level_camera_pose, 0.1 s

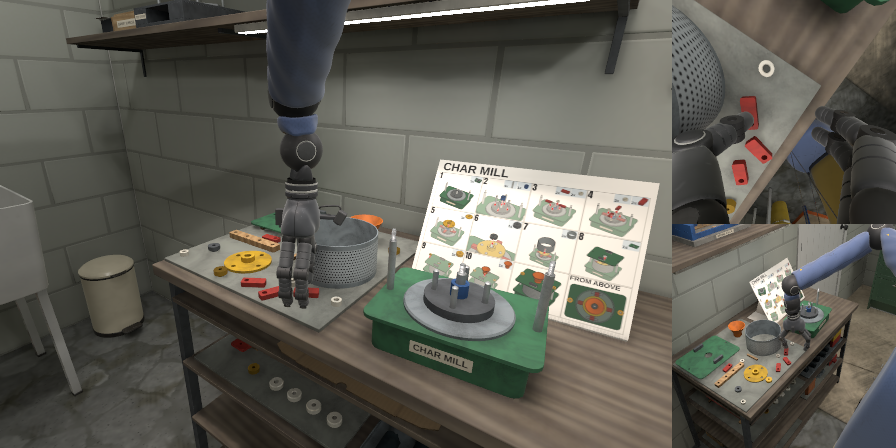R -64 374 650, -1 100 -9, -14 -10 -99, 80, tips 0 -52 177, 15 51 178, -15 50 178. Base. Camera 433, 0 35 94, 100 -1 0
R484593412499600491486490401080t500500500i500500500m500500500 B500500500

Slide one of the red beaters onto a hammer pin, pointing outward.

R484595412499600490486490401080
